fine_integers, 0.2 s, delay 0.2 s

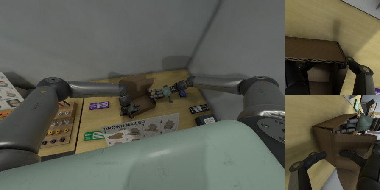R 489 -193 858, 6 83 -56, -12 56 82, 30, tips 0 -24 128, 23 103 129, 0 24 130, -23 100 131. L 427 40 784, -1 3 -100, -24 97 3, 19, tips 0 19 129, 23 -101 130, 0 -17 131, -23 -103 129. Base. Head -12 58. Camera 120 -16 1536, 52 -11 -85, -21 -98 0
48887,-19307,85846,-1200,26769,14175,3043,0,-2395,12850,2303,10278,12895,0,2418,12990,-2303,10042,13116,42708,3976,78375,3783,-31131,-435,1860,0,1887,12851,2303,-10145,13011,0,-1743,13087,-2303,-10253,12930,0,0,0,-2072,10111

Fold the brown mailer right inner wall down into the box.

48341,-16492,85644,-2012,28207,11516,4461,0,-2886,12900,2303,10243,12884,0,3220,13060,-2303,10274,12893,42659,4058,77670,3815,-31085,-807,3395,0,1891,12858,2303,-10054,13106,0,-3261,13892,-2303,-10126,13040,2,-11,-5,-2068,10110
